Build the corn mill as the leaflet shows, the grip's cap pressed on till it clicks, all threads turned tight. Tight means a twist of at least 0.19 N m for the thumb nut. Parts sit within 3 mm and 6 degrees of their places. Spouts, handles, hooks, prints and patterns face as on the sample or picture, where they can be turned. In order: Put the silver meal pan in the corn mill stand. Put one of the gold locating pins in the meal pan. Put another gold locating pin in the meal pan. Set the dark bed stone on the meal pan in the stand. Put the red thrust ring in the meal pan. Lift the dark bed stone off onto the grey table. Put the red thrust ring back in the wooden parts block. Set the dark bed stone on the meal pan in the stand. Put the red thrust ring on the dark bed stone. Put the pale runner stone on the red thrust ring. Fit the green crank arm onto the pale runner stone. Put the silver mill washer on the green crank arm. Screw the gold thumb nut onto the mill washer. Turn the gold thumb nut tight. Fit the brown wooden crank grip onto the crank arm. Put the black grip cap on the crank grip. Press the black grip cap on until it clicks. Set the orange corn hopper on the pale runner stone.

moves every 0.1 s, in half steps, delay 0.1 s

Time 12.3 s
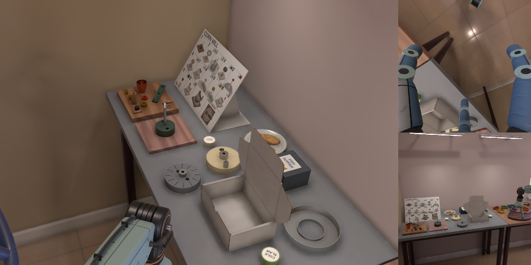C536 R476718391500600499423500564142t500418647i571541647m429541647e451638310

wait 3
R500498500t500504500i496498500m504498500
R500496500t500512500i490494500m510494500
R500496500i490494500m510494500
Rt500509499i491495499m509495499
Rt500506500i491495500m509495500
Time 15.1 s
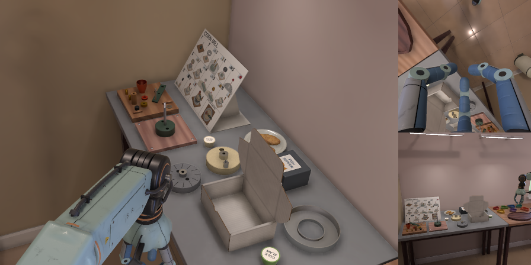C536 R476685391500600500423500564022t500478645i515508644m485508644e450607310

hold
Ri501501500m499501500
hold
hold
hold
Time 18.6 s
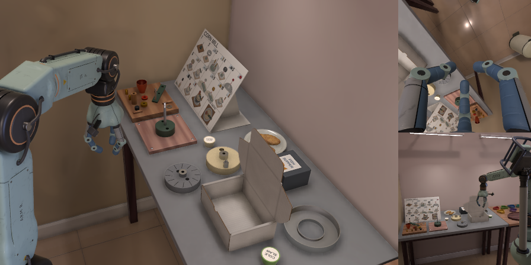C536 R441685486500600499423500564034t500475647i522513647m478512647e415604405

B509516500
B507513500
B506509500
B504505500
B502503500
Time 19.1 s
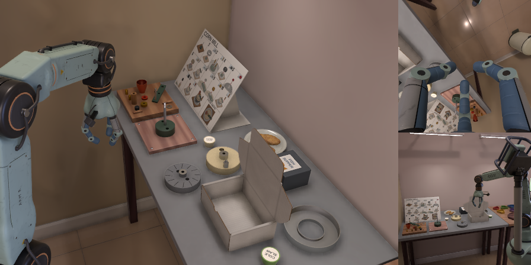C536 R437685495500600499423500564034t500475647i522513647m478513647e411604414

B504502498
B511503494
B521506489
B531510484
B540512480
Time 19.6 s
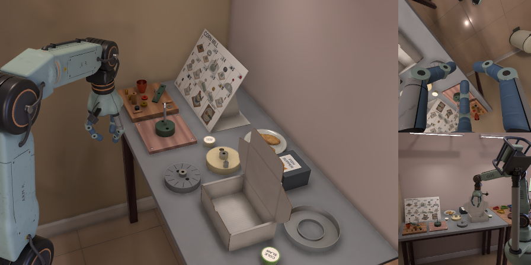C536 R441684498500600500424500565034t500475647i522513647m478513647e413604419

B547514476
B553516473
B558517470
B561518468
B563518467
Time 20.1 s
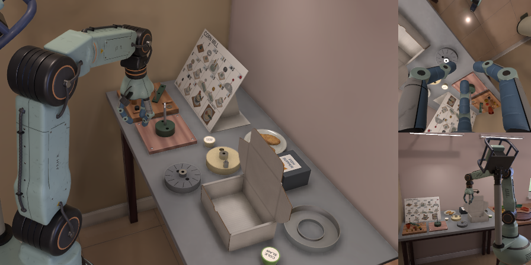C536 R461685521500600500431500572034t500475647i522513647m478513647e426604444

B564518467
B564518467
B562518468
B559517469
B553515472
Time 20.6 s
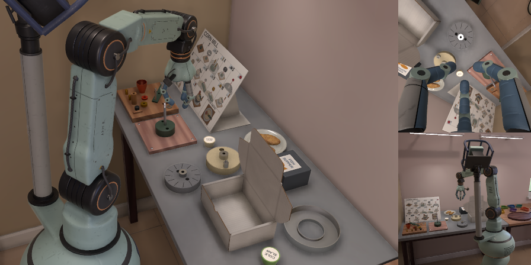C536 R494685548499600499442500581034t500475647i522513647m478513647e451604479

B547513475
B540512479
B532510483
B522507489
B513504493
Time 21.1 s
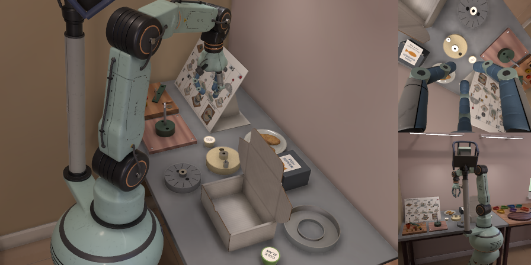C536 R515685561499600499448500585034t500475647i522513647m478513647e463604493

hold
hold
hold
hold
hold
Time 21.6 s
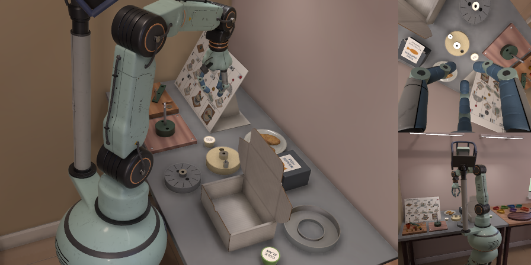C536 R517685562499600500449500586034t500475647i522513647m478513647e466604495

R511502496500502500500
R525504491500506500500
R548510486498510500500
R568514481498514500500
R586518474498520500500
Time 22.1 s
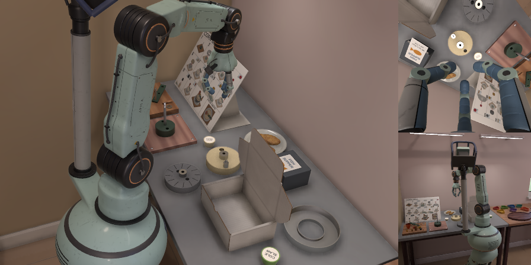C536 R523686561499600499453501588034t500475647i522513647m478513647e468605497

R592520468496522499500
R593522462496522499500
R592522457496522499500
R588524455496522499500
R585526452497522497500
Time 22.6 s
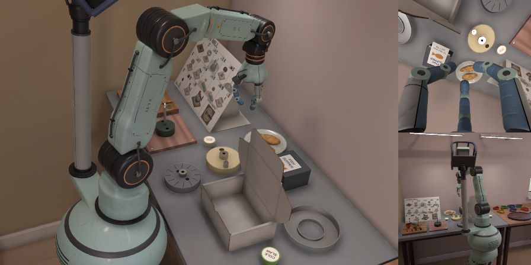C536 R550692550498600496473503596034t500475647i522513647m478513647e483610504

R582526447497524497500
R578526444497524497500
R570526444497522497500
R558522452496518499500
R541516464496512499500
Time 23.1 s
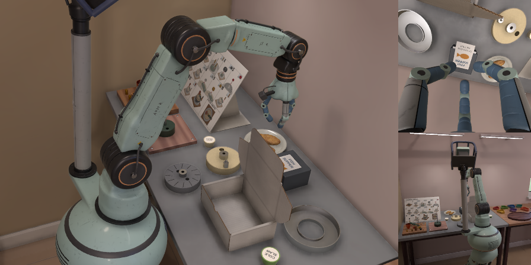C536 R569698537498600494492506600034t500475647i522513647m478513647e494615505

R525510479498506498500
R512504491498504498500
hold
hold
hold
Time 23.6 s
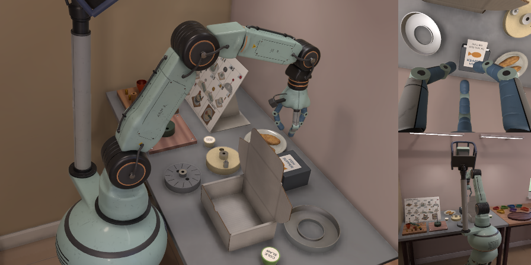C536 R576701531498600492499508600034t500475647i522513647m478513647e499618505

hold
R498488500
R500478498
R511488486500504500500
R525512473498510500500
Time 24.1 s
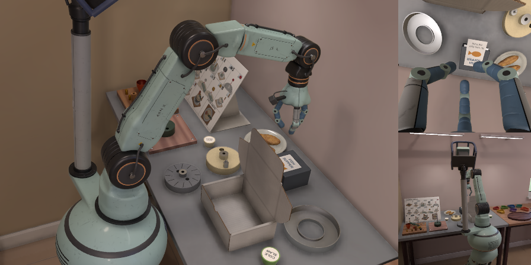C536 R577698530498600492501508600034t500475647i522513647m478513647e498617504

R535546465498512500500
R540574460498514502500
R541586456498516500500
R541586456496516499500
R541588456496516499500
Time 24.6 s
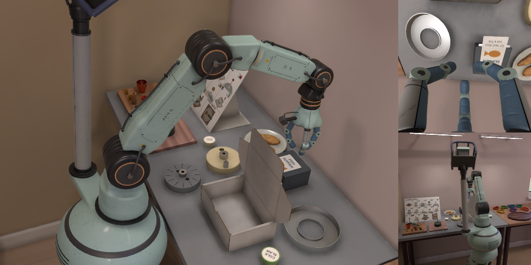C536 R586714520497600491513510599034t500475647i522513647m478513647e507623504

R540588458496516499500
R540586458497516497500
R538584457497514497500
R536578459498514498500
R533570464498512498500
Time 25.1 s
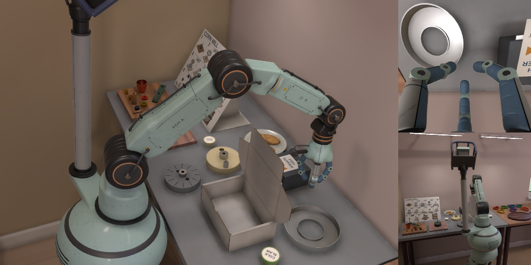C536 R597738509496599488527513595034t500475647i522513647m478513647e522636502

R524550475498508500500
R514530485498504500500
R506512493498502498500
hold
hold
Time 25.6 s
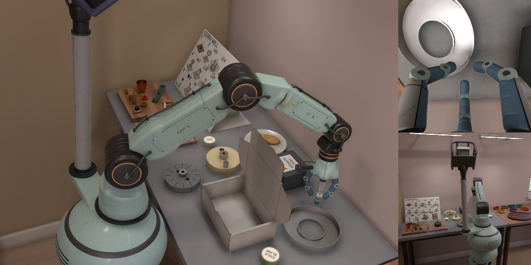C536 R601748504496599487533514594034t500475647i522513647m478513647e529644500

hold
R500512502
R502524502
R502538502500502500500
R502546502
